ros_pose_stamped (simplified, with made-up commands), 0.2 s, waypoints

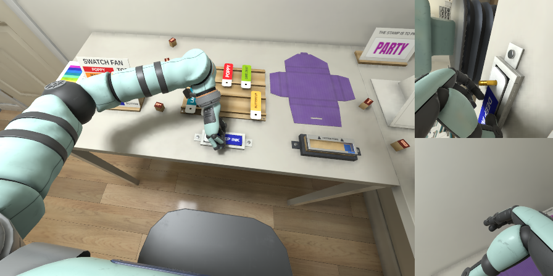R 488 -148 352, 58 70 -42, 78 -62 3, 81, tips 13 -10 103, 18 89 104, 3 90 105. L 403 3 12, -4 -54 -84, 100 -2 -4, 16, tips 14 -19 91, 14 -58 91, 5 -37 59. Base. Camera 182 10 459, 44 9 -90, 13 -99 -3
right_pose: {position: {x: 0.4876, y: -0.1476, z: 0.3518}, orientation: {x: -0.754, y: -0.373, z: -0.493, w: 0.221}}
right_gripper: {position: 0.0806}
right_thumb: {thumb_x: 0.0126, thumb_y: -0.0103, thumb_z: 0.1033}
right_index: {index_x: 0.0178, index_y: 0.0890, index_z: 0.1043}
right_middle: {middle_x: 0.0034, middle_y: 0.0896, middle_z: 0.1053}
left_pose: {position: {x: 0.4029, y: 0.0025, z: 0.0116}, orientation: {x: 0.680, y: 0.676, z: -0.215, w: 0.185}}
left_gripper: {position: 0.0158}
left_thumb: {thumb_x: 0.0138, thumb_y: -0.0190, thumb_z: 0.0910}
left_index: {index_x: 0.0141, index_y: -0.0580, index_z: 0.0913}
left_middle: {middle_x: 0.0054, middle_y: -0.0368, middle_z: 0.0586}
base: {forward: 0.0000, left: 0.0000, turn_left: 0.000}

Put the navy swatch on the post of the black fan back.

right_pose: {position: {x: 0.4877, y: -0.1477, z: 0.3517}, orientation: {x: -0.754, y: -0.373, z: -0.493, w: 0.221}}
left_pose: {position: {x: 0.4029, y: 0.0025, z: 0.0119}, orientation: {x: 0.680, y: 0.676, z: -0.215, w: 0.185}}
left_gripper: {position: 0.0136}
left_thumb: {thumb_x: 0.0138, thumb_y: -0.0202, thumb_z: 0.0904}
left_index: {index_x: 0.0141, index_y: -0.0565, index_z: 0.0908}
left_middle: {middle_x: 0.0054, middle_y: -0.0368, middle_z: 0.0592}
base: {forward: 0.0001, left: 0.0000, turn_left: 0.000}
